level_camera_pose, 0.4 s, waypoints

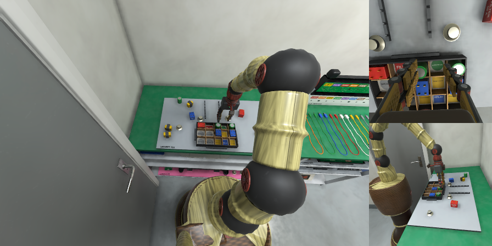R 257 777 538, -1 100 1, 100 1 -7, 52. Base. Camera 1736, 0 84 54, 100 0 0
R564694385499600501600501493052 B500500500

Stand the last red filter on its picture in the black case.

R598698405500600500598500482052
